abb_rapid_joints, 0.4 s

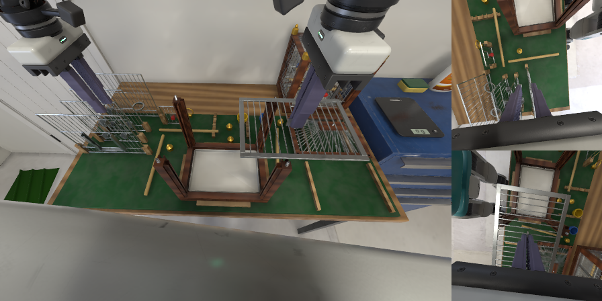R joints 118 32 -97 108 -64 92 -21, 389 -108 1103, 0 -1 -100, 100 9 -1, 3. L joints 114 67 -103 101 -79 97 -52, 435 373 1053, -1 -1 -100, -100 -9 1, 24. Torso joints 395. Base. Head 7 57. Camera 139 8 1350, 54 7 -84, 12 -99 0
T_ROB_R: MoveAbsJ [118.5,32.2,-96.7,107.6,-64.4,91.7,-20.9], vmax, fine, tool0;
T_ROB_R: g_MoveTo 3.3;
T_ROB_L: MoveAbsJ [114.1,67.4,-103.3,100.6,-78.5,97.3,-51.9], vmax, fine, tool0;
T_ROB_L: g_MoveTo 24.3;
Set_torso [394.6];
Set_base [0.0,0.0,0.0];
Set_head [7.0,57.2];

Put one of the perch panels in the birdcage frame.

T_ROB_R: MoveAbsJ [118.2,14.7,-95.2,96.1,-62.6,89.6,-15.2], vmax, fine, tool0;
T_ROB_R: g_MoveTo 0.0;
T_ROB_L: MoveAbsJ [113.5,68.7,-104.0,86.7,-82.6,97.2,-67.3], vmax, fine, tool0;
Set_torso [393.6];
Set_base [0.0,0.1,0.0];
Set_head [6.9,57.2];
